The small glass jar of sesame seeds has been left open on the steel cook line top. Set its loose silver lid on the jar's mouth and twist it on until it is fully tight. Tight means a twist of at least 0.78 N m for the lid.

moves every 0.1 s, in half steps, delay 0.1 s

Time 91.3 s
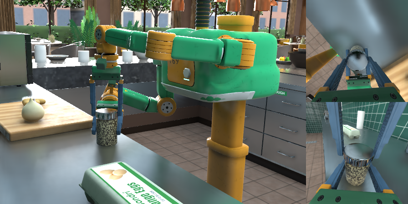C513 R468582497502535406400500497062e515575563 L467570504500600500400500496067e506515471

hold
hold
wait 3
L503500500500502500500
L503500500500518500500
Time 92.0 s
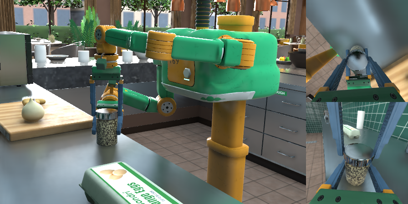C513 R468582497502534406400500497062e515575563 L467570505500600500400500496067e506515471

L503502500500542500500
L503504500500570500500
L503504500500592500500
L503504500500604500500
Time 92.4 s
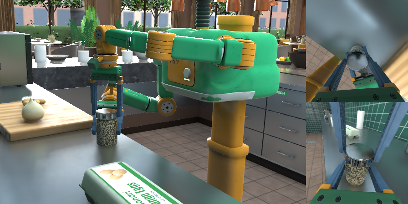C513 R468582497502535406400500498062e515575563 L468570504500600500405500532067e506515472

L501504501500608500500
L501504501501608499500
L501504501501608499500
L501502501503608500500
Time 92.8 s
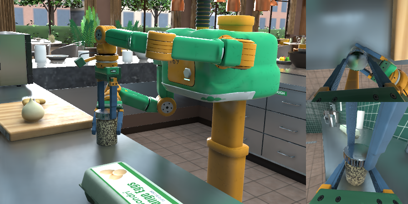C513 R468582497502535406400500498062e515575563 L468570504500600499454501589067e506515472

L501502501503608500500
L501502501501608499500
L501502501500608500500
L500502503503608500500
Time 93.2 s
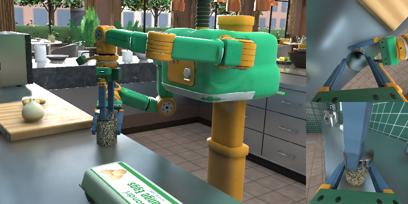C513 R467582498502534406400500498062e515575563 L468571504500600499529501596067e506515471

L501502501501608499500
L503502503501608499500
L503502503501608499500
L503502503501608499500
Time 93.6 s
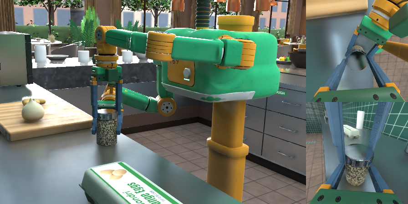C513 R467582498502534406400500498062e515575563 L467571504500600499588501548067e506515471

L503502503501608499500
L503502503501608499500
L504502504503608497500
L504502504501608499500
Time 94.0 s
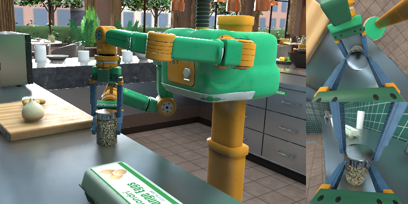C513 R468582498502534406400500498062e515575563 L467571504499600499596501473067e506515471

L506502503500606497500
L506502503500602497500
L504504501500594497500
L504504501500576497500
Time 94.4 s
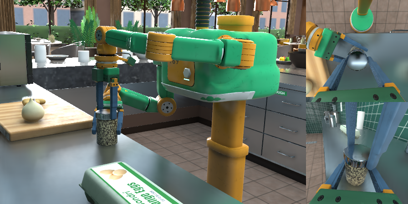C513 R468582498502534406400500497062e515575563 L467571504499600500553500415067e506515471

L504502501500560497500
L504502501499544499500
L504504501500532500500
L503504500501520501500
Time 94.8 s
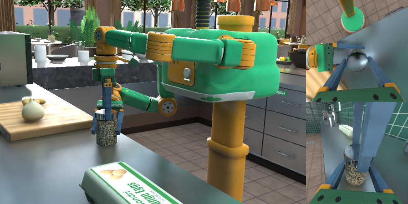C513 R467582498501534406400500499062e515575563 L467571504500600499519499402067e506516471

hold
L501502501
L501502501500504500500
hold
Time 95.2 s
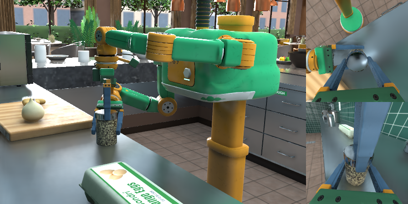C513 R467582498501535406400500499062e515575563 L467571504500600500514500401065e506516471

hold
hold
L501502501500514500500
L501504501500526500500
L501504501500534500500
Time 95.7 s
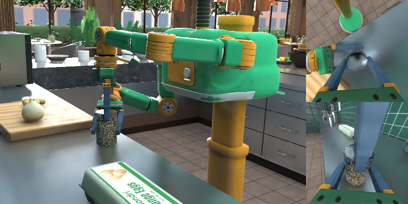C513 R467582498500534406400500500062e515575563 L467571504500600500510500400066e506516471

L503502500500536500500
L501502501500528500500
hold
hold
